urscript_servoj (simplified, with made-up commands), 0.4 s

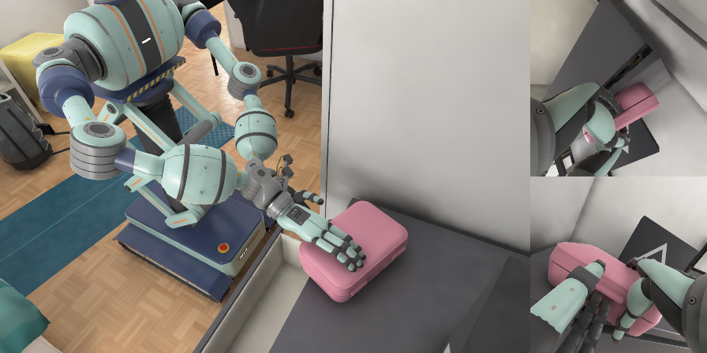R joints 87 30 -114 70 18 -43 107, 781 -232 745, 46 0 -89, 86 -24 45, 96, tips -2 -6 120, 21 134 104, 4 139 104, -12 136 101. L joints 62 -12 -92 42 -34 -40 -67, 734 -166 780, 82 -26 51, -48 20 86, 44, tips 15 -17 124, 21 -76 125, 4 -76 125, -12 -77 121. Torso joints 242. Camera 923 -615 1385, -43 57 -70, 85 51 -10
right: servoj([1.5162, 0.5316, -1.9907, 1.2285, 0.3137, -0.7586, 1.8696])
right: rq_move(0)
right: set_thumb([-0.002, -0.006, 0.120])
right: set_index([0.021, 0.134, 0.104])
right: set_middle([0.004, 0.139, 0.104])
right: set_ring([-0.012, 0.136, 0.101])
left: servoj([1.0857, -0.2092, -1.6110, 0.7332, -0.5929, -0.6914, -1.1780])
left: rq_move(139)
left: set_thumb([0.015, -0.017, 0.124])
left: set_index([0.021, -0.076, 0.125])
left: set_middle([0.004, -0.076, 0.125])
left: set_ring([-0.012, -0.077, 0.121])
set_torso([0.242])

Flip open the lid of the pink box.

right: servoj([1.4920, 0.5287, -1.9960, 1.2236, 0.2876, -0.7558, 1.8671])
right: set_thumb([0.001, 0.031, 0.125])
right: set_index([0.020, 0.114, 0.115])
right: set_middle([0.004, 0.108, 0.117])
right: set_ring([-0.013, 0.116, 0.112])
left: servoj([1.1058, -0.2088, -1.5968, 0.7445, -0.5505, -0.6856, -1.2205])
left: rq_move(167)
left: set_index([0.021, -0.076, 0.126])
left: set_ring([-0.012, -0.077, 0.122])
